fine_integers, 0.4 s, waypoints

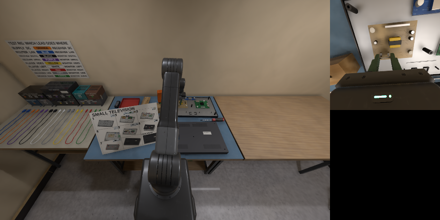R 698 -126 57, 0 0 -100, -2 -100 0, 31. Base. Head 0 45. Camera -86 0 757, 71 0 -71, 0 -100 0
69794,-12618,5706,31385,-353,0,3104,0,0,0,10,7852

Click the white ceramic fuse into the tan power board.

69755,-12560,3728,31387,-354,-9,10,5,-4,-2,7,7852
